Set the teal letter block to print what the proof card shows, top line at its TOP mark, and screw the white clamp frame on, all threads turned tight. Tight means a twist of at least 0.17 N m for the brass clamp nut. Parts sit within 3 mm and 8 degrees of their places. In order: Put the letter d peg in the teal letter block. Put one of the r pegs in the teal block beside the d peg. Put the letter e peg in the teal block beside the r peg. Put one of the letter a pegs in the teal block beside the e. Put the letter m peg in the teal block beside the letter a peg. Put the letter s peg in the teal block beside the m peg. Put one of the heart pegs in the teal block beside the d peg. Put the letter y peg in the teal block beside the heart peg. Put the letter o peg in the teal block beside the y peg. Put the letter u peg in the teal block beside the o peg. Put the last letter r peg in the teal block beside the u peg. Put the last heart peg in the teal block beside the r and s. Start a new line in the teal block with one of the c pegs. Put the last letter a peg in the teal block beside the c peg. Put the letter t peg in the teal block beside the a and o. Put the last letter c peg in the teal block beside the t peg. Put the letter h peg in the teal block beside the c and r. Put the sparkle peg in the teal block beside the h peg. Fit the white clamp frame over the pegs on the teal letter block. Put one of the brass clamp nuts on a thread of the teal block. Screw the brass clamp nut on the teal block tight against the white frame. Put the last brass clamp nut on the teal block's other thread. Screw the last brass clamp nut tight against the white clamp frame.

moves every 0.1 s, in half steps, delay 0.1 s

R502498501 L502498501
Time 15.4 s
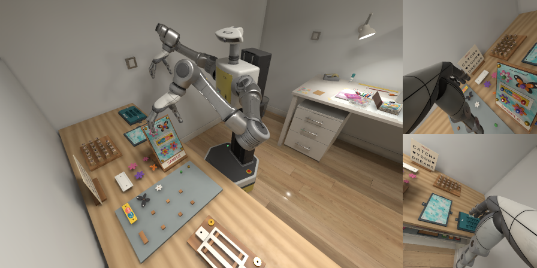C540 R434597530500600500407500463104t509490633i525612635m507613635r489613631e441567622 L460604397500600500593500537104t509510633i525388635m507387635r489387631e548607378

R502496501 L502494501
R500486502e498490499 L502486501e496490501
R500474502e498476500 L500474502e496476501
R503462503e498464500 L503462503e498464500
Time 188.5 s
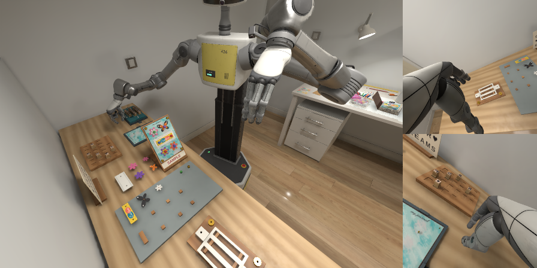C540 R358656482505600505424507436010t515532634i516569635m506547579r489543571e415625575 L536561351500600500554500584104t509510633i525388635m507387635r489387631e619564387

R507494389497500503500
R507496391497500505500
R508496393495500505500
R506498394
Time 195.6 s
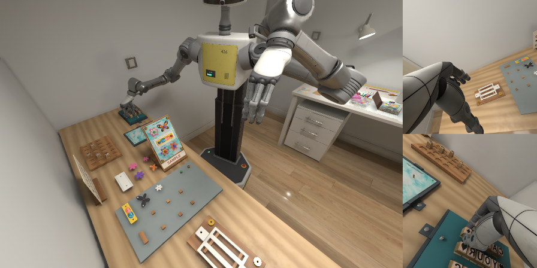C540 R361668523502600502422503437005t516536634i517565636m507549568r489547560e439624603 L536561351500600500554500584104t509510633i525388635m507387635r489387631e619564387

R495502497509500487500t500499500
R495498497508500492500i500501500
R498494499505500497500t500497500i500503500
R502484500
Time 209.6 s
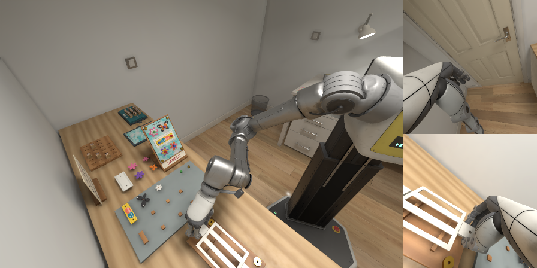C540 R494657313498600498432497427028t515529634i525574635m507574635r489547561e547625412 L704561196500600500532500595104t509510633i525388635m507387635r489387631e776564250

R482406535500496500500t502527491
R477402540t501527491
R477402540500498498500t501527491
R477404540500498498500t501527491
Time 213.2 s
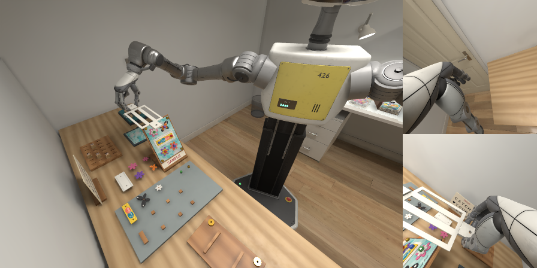C540 R415593424498600497429497429028t515529634i526574635m507574635r489547561e479590503 L626561258500600500542500591104t509510633i525388635m507387635r489387631e703564304

Rt500527491 B468434488
Rt500527491 B468434488
Rt500527491 B468435488
Rt500527491 B469436488
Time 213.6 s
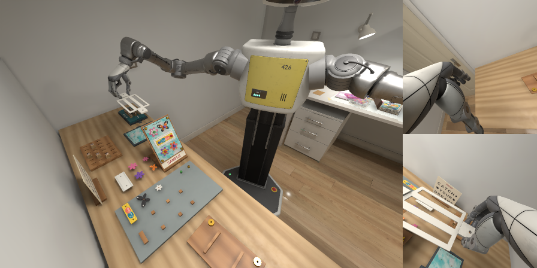C540 R395593456498600497427497432028t515529634i526574635m507574635r489547561e461590533 L599561283500600500545500589104t509510633i525388635m507387635r489387631e678564326

Rt500527491 B470438488
Rt500527491 B471441488
Rt500527491 B472443489
Rt500527491 B473445490
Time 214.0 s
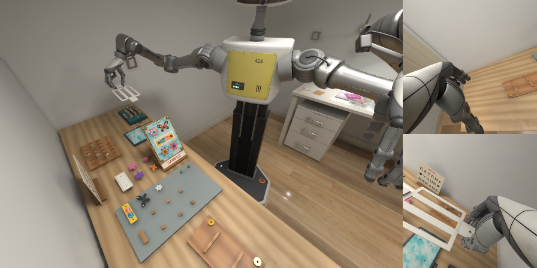C540 R377594488498600497424497435028t515529634i526574635m507574635r489547561e446590562 L574561307500600500548500587104t509510633i525388635m507387635r489387631e655564347

Rt500527491 B475448491
Rt500527491 B477452491
Rt500527491 B478455491
Rt500527491 B480459492
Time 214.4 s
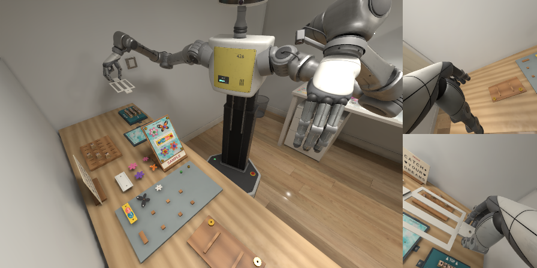C540 R363594514498600497422497437028t515529634i526574635m507574635r489547561e434590586 L555560328500600500551500586104t509510633i525388635m507387635r489387631e637564365

Rt500527491 B483464494
Rt500527491 B485469494
Rt500527491 B487473495
Rt500527491 B489478496
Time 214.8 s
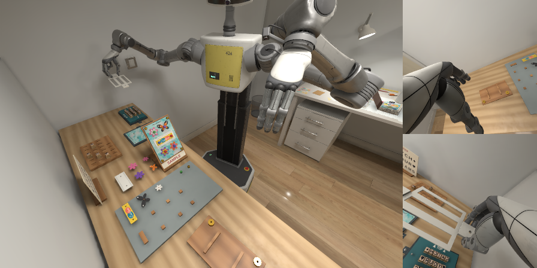C540 R353594534498600497421497439028t515529634i526574635m507574635r489547561e426590604 L541561343500600500553500585104t509510633i525388635m507387635r489387631e624564379

Rt500527491 B492483497
Rt500527491 B494488498
Rt499527491 B497493499
Rt499527491
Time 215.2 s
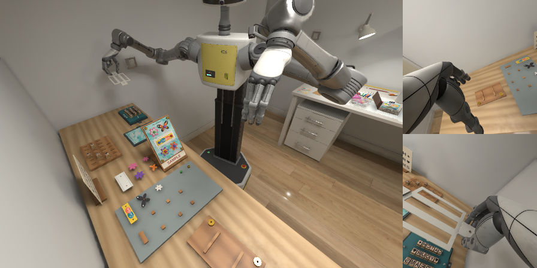C540 R349594543498600497421497439028t515529634i526574635m507574635r489547561e422590613 L535561350500600500554500584104t509510633i525388635m507387635r489387631e618564385

Rt499527491
Rt499527491
Rt499527491
Rt499527491
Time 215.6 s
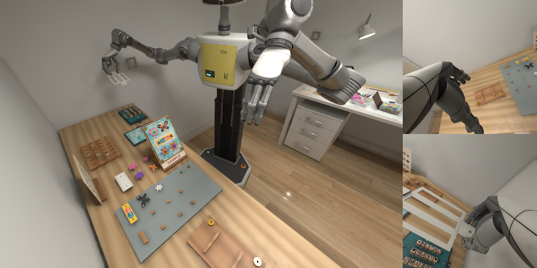C540 R349593543498600498420497439028t515529634i526574635m507574635r489547561e422590613 L535561350500600501554499584104t509510633i525388635m507387635r489387631e618564386

Rt499527491
Rt499527491
Rt499527491
Rt499527491
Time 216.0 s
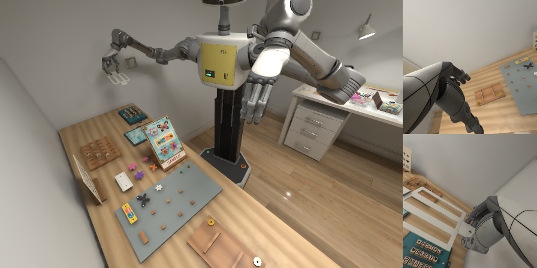C540 R348594543498600498420497439028t515529634i526574635m507574635r489547561e422590613 L535561351500600500554500584104t509510633i525388635m507387635r489387631e618564386

Rt499527491
R503508503t499527491i498485496
R500534510t499527491
R498562517500498500500t499527491
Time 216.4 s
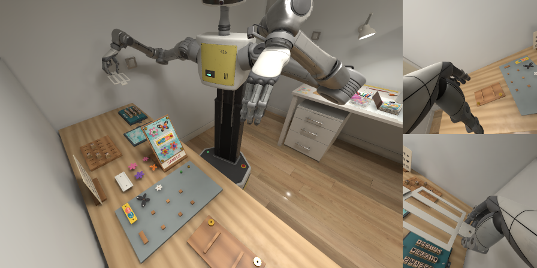C540 R348594543498600498420497439028t515529634i526574635m507574635r489547561e422590613 L535561350500600500554500584104t509510633i525388635m507387635r489387631e618564386

R495582522t499527491
R495594524498496500500t499527491
R495600524t499527491
R495602524500498500500t499527491
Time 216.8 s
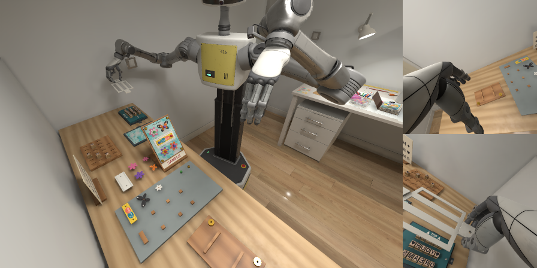C540 R347611547498600497422497438028t515529634i526573635m507574635r489547561e429599614 L535561350500600500554500584104t509510633i525388635m507387635r489387631e618564386

R495600524500496502500t499527491
R495600524t499527491
R495598524498498500500t499527491
R497592521500498500500t499527491
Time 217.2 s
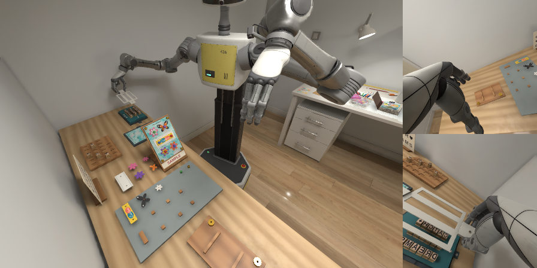C540 R345634552498600497423497436028t515529634i526573635m507574635r489547561e437609614 L535561350500600500554500584104t509510633i525388635m507387635r489387631e618564386

R498580517500498500500t499527491m500487496
R498564511t499527491
R501550506500498502500t499527491
R503538503t499527491
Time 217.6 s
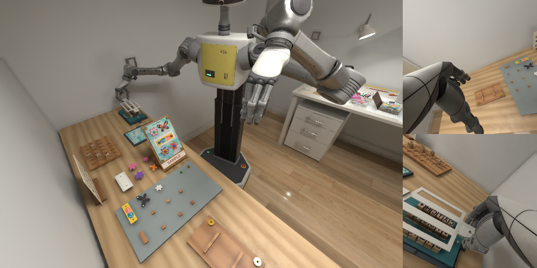C540 R344653556499600497424497435028t515529634i526573635m507574635r489547561e441616612 L535561350500600500554500584104t509510633i525388635m507387635r489387631e618564386

R502528501t499527491
R502520501t499527491
Rt499527491
R502500500t499527491
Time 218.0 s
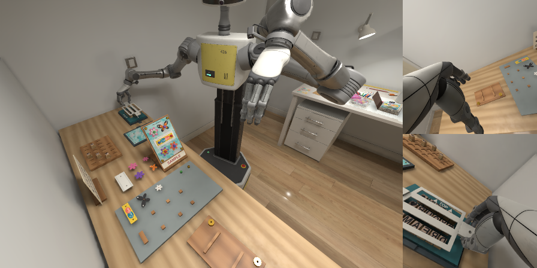C540 R344660556498600497425497434028t515529634i526573635m507574635r489547561e443619610 L535561350500600500554500584104t509510633i525388635m507387635r489387631e618564386

Rt499527491
Rt499527491
R500498502t499527491
R501500504498504499500t499527491
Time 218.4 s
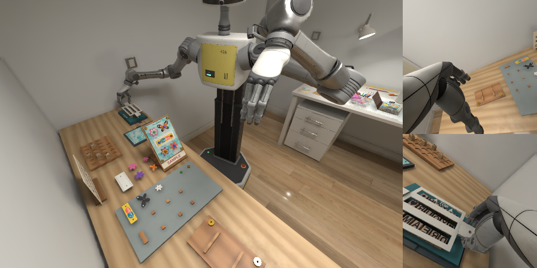C540 R344660556498600497425497434028t515529634i526573635m507574635r489547561e443619610 L535561350500600500554500584104t509510633i525388635m507387635r489387631e618564386

R501502504t499527491
R500504502498502499500t499527491
R500504502t499527491
R502504501t499527491
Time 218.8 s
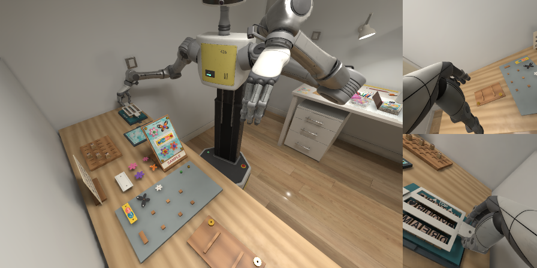C540 R344661556499600496423497436028t515529634i526573635m507574635r489547561e443619610 L535561350500600500554500584104t509510633i525388635m507387635r489387631e618564386

R502504501t499527491
R502504501t499527491
R502504501t499527491
R502504500t499527491
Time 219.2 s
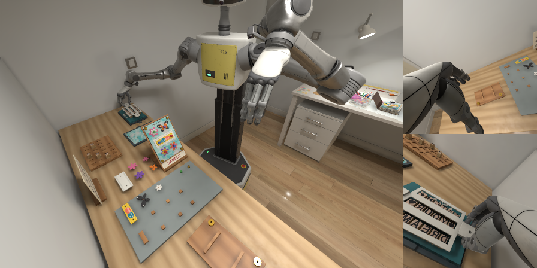C540 R344663557499600496423497436028t515529634i526573635m507574635r489547561e443620609 L535561350500600500554500584104t509510633i525388635m507387635r489387631e618564386

R502504500t499527491
R500504502t499527491
R500502502t499527491
Rt499527491
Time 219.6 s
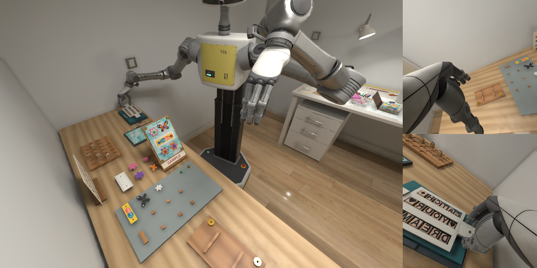C540 R344664557499600496423497436028t515529634i526573635m507574635r489547561e443621609 L535561350500600500554500584104t509510633i525388635m507387635r489387631e618564386

Rt499527491
Rt499527491
Rt499527491
R502500500t499527491
R502504500t499527491
R502506501t500527491
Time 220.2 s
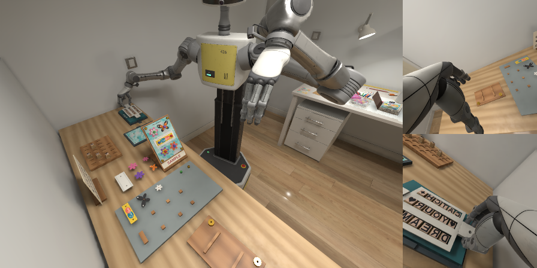C540 R344665556499600496423497436028t515529634i526573635m507574635r489547561e443621609 L535561350500600500554500584104t509510633i525388635m507387635r489387631e618564386

R502508501t500527491
R502508501t500527491
R502508501t500527491
R502508501t500527491
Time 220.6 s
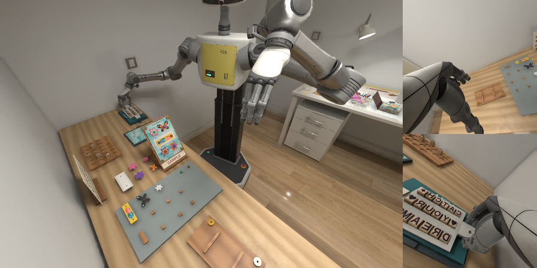C540 R344667556499600496423497436028t515529634i526573635m507574635r489547561e444621608 L535561350500600500554500584104t509510633i525388635m507387635r489387631e618564386

R502508501t500527491
R502506500t499516496i499491498m499492498
Rt500503500i500498500m500498500
R502498501t500499500i500501500m500501500
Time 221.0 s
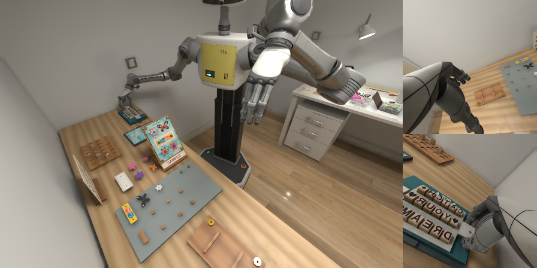C540 R344669556499600496423497436028t515529634i526573635m507574635r489547561e444622608 L535561350500600500554500584104t509510633i525388635m507387635r489387631e618564386

hold
Ri500501500m500501500
Rt500500499i500501500m500501500
Rt500497500i500504500m500504500
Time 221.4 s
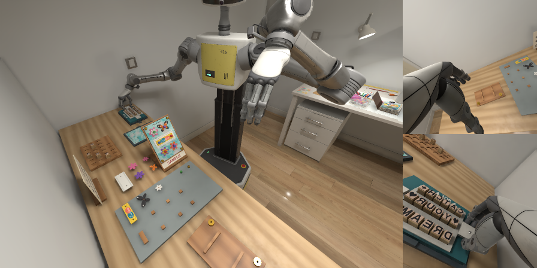C540 R344669556499600496423497436032t515527634i526575636m507576635r489547561e444622608 L535561350500600500554500584104t509510633i525388635m507387635r489387631e618564386

Rt499493500i500505500m500506500r500498504
Rt499495500m500504500r500499506
Ri499501500m499501500r500499506
Rm499499500r500499506
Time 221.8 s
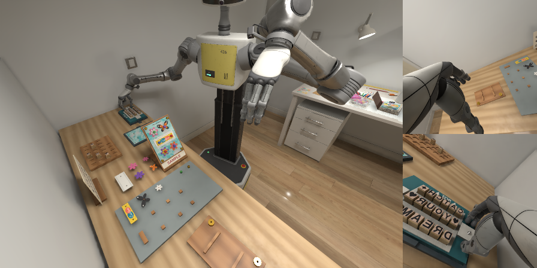C540 R344669556499600496423497436043t514521634i526580636m507581635r489545565e444622608 L535561350500600500554500584104t509510633i525388635m507387635r489387631e618564386

Rr500498505
Rm500499500
hold
Rt500501500
hold
R502490501
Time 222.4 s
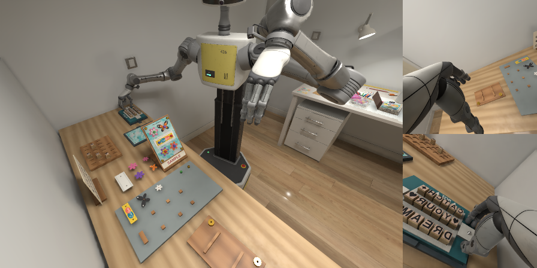C540 R344669556499600496423497436042t514522634i525580636m507580635r489543571e444622608 L535561350500600500554500584104t509510633i525388635m507387635r489387631e618564386

R502466501
R502440500
R502420500
R500406502502502500500t500502500i500497500m500497500e481468517
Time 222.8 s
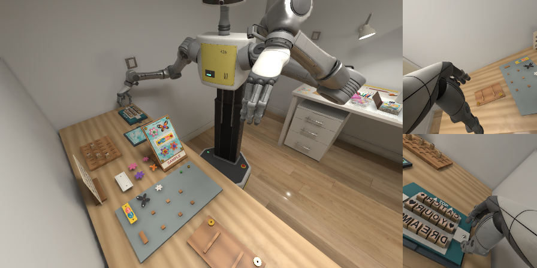C540 R344660556499600496423496436041t514522634i525580636m507580635r489543571e443620610 L535561350500600500554500584104t509510633i525388635m507387635r489387631e618564386

R502404501t500503500m500498500
R502402500t500500501i500498500m500499500
R500400500t500501500i500498500m500499500
R502402501i500499500
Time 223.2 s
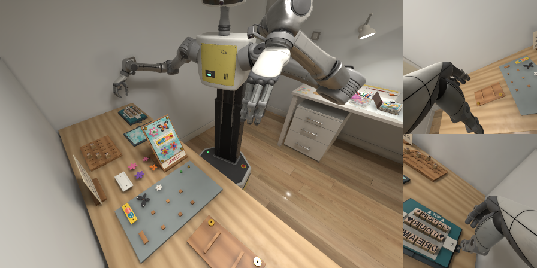C540 R344639556499600497423497437038t514523634i525577636m507578635r489543571e439612614 L535561350500600500554499584104t509510633i525388635m507387635r489387631e618564386

R502402501502502500500
R502402500
R502404500
R502410501
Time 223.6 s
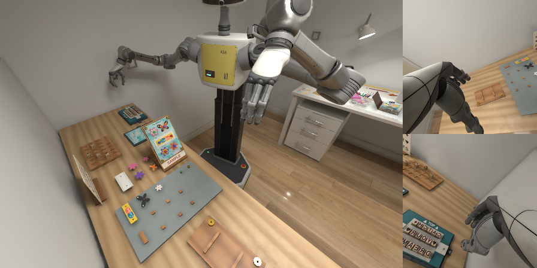C540 R344618556499600498422498437035t514525634i525576636m507577635r489543571e434601616 L535561350500600500554500584104t509510633i525388635m507387635r489387631e618564386

R502422501
R502442501
R502472501
R500492502
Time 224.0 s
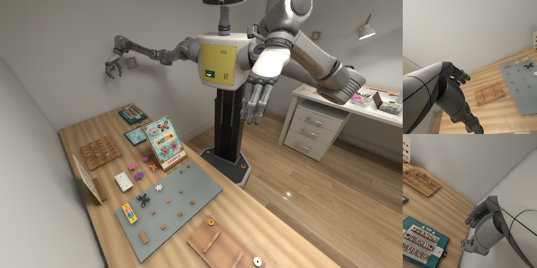C540 R344603556499600498422498437035t514525634i525576636m507577635r489543571e429593617 L535561350500600500554500584104t509510633i525388635m507387635r489387631e618564386

hold
hold
R504498499500502500500
hold
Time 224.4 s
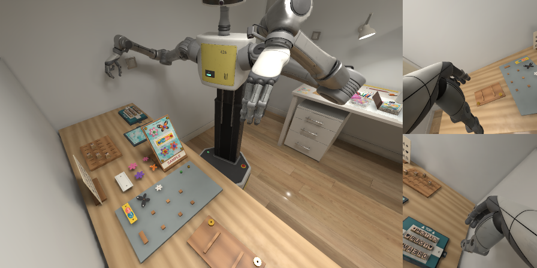C540 R344603556499600498422498438035t514525634i525576636m507577635r489543571e429593617 L535561350500600500554500584104t509510633i525388635m507387635r489387631e618564386

R502498501500500500500 B501502501
B504507503
B507512507
B509518510
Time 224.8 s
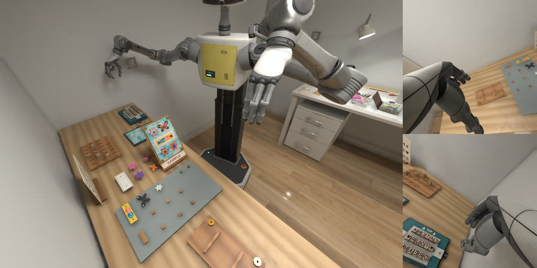C540 R344604554499600498422498437035t514525634i525576636m507577635r489543571e429593615 L536560349500600500553500585104t509510633i525388635m507387635r489387631e619564385

B512524512
B516529515
B518534518
B520539521
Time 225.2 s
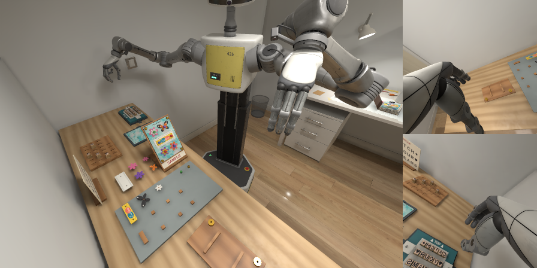C540 R350603534499600498425498434035t514525634i525576636m507577635r489543571e431593601 L550561338500600500550500587104t509510633i525388635m507387635r489387631e630564378

B522543523
B525547525
B527551527
B528555529
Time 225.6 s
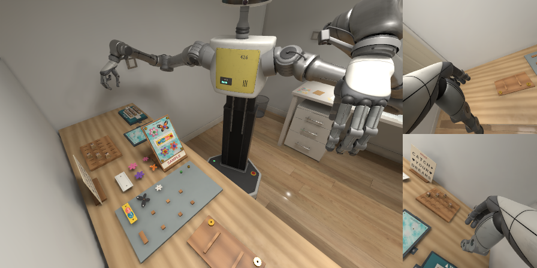C540 R361603502500600498430498429035t514525634i525576636m507577635r489543571e437593576 L575561320500600500543500590104t509510633i525388635m507387635r489387631e650564367

B529557530
B531560531
B532562533
B532564534
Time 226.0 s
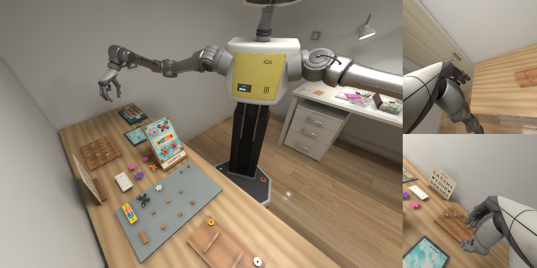C540 R378603461500600498437498423035t514525634i525576636m507577635r489543571e447593542 L608561300500600500535500594104t509510633i525388635m507387635r489387631e678564353

B532565534
B533565534
B533565534
B532564534
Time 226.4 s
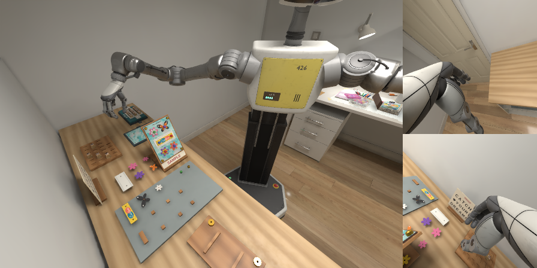C540 R403603417500600498445498416035t514525634i525576636m507577635r489543571e462593506 L649561281500600500525500597104t509510633i525388635m507387635r489387631e712564342

B532563533
B532561533
B530559532
B529557530
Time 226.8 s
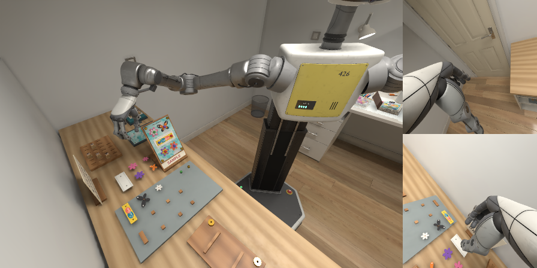C540 R430603378500600498454498411035t514525634i525576636m507577635r489543571e480593472 L688561267500600500515500599104t509510633i525388635m507387635r489387631e746564334

B528554528
B526551527
B524547525
B522542522
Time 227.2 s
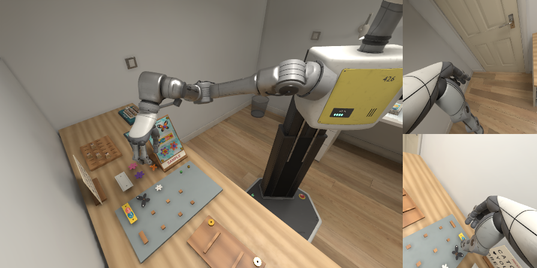C540 R457603347500600498462498408035t514525634i525576636m507577635r489543571e499593444 L724561259500600501506499600104t509510633i525388635m507387635r489387631e776564330

B520537520
B517533518
B515528515
B512523512
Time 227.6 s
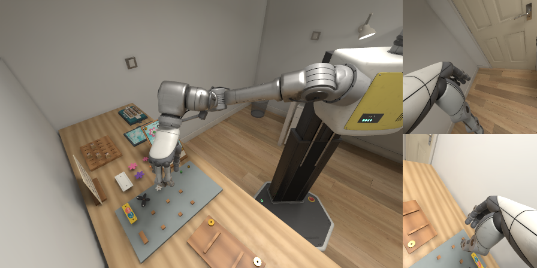C540 R476603327500600498467498406035t514525634i525576636m507577635r489543571e514593425 L748561255500600501500499600104t509510633i525388635m507387635r489387631e797564329

B509517509
B506511506
B503506503
hold
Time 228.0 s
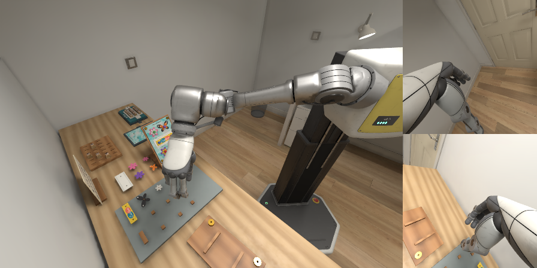C540 R485603319500600498469498405035t514525634i525576636m507577635r489543571e521593417 L759561253500600501498499600104t509510633i525388635m507387635r489387631e807564329

hold
hold
hold
hold
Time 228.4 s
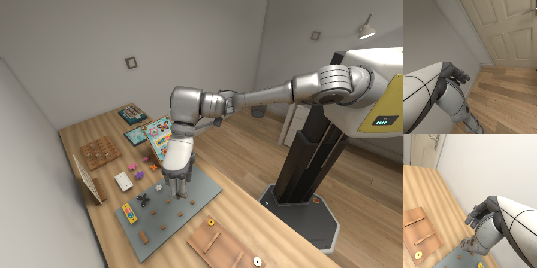C540 R485603319501600498469498405035t514525634i525576636m507577635r489543571e522593416 L758561254500600500498500600104t509510633i525388635m507387635r489387631e808564329

hold
hold
hold
R512526505
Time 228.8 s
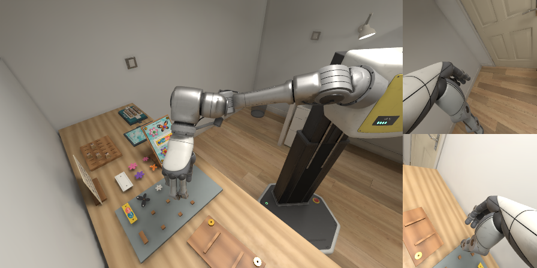C540 R485603319500600498469498405035t514525634i525576636m507577635r489543571e522593416 L758561253500600500498500600104t509510633i525388635m507387635r489387631e807564329

R522556507
R529580510
R533592511
R536600512502502500500
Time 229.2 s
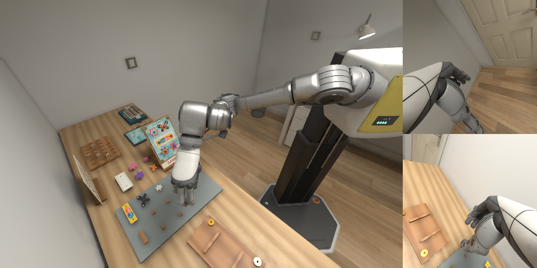C540 R489617320500600498469498405035t514525634i525576636m507577635r489543571e526599419 L758561253500600500498500600104t509510633i525388635m507387635r489387631e807564329

R536602512
R535600510
R535600510500500502500
R533598511
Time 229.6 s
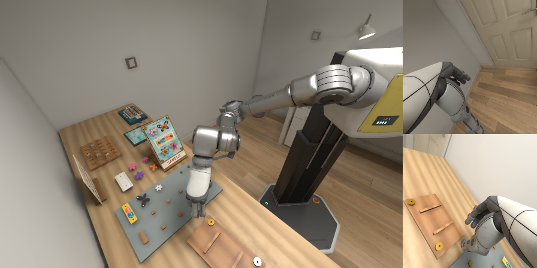C540 R497639322500600499468499405035t514525634i525576636m507577635r489543571e535611424 L758561253500600500498500600104t509510633i525388635m507387635r489387631e807564329

R531596511500500500500
R523584509
R514568505
R507552503
